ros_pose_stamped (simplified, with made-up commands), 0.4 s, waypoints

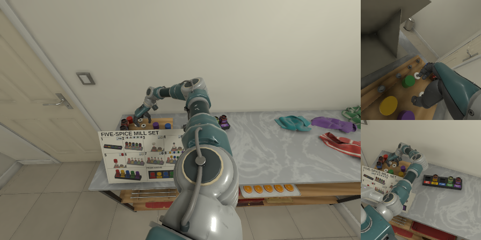R 496 -526 123, -2 2 -100, 76 65 0, 56, tips 15 11 124, 24 83 126, 7 82 126, -10 40 66, -22 39 60. Base. Head -70 45. Camera 73 -87 708, 25 -66 -71, -94 -34 0
pose: {position: {x: 0.4964, y: -0.5256, z: 0.1226}, orientation: {x: -0.418, y: -0.908, z: -0.004, w: 0.012}}
gripper: {position: 0.0562}
thumb: {thumb_x: 0.0154, thumb_y: 0.0113, thumb_z: 0.1245}
index: {index_x: 0.0240, index_y: 0.0826, index_z: 0.1257}
middle: {middle_x: 0.0067, middle_y: 0.0824, middle_z: 0.1257}
ring: {ring_x: -0.0098, ring_y: 0.0403, ring_z: 0.0657}
little: {little_x: -0.0217, little_y: 0.0390, little_z: 0.0599}
base: {forward: 0.0000, left: 0.0000, turn_left: 0.000}
head: {pan: -1.222, tilt: 0.780}

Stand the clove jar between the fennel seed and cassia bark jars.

pose: {position: {x: 0.5016, y: -0.5235, z: 0.1211}, orientation: {x: -0.418, y: -0.908, z: -0.002, w: 0.014}}
gripper: {position: 0.0563}
thumb: {thumb_x: 0.0155, thumb_y: 0.0108, thumb_z: 0.1244}
index: {index_x: 0.0239, index_y: 0.0830, index_z: 0.1257}
middle: {middle_x: 0.0066, middle_y: 0.0816, middle_z: 0.1257}
ring: {ring_x: -0.0098, ring_y: 0.0402, ring_z: 0.0653}
little: {little_x: -0.0215, little_y: 0.0390, little_z: 0.0600}
base: {forward: 0.0782, left: 0.0331, turn_left: -0.001}
head: {pan: -1.221, tilt: 0.780}
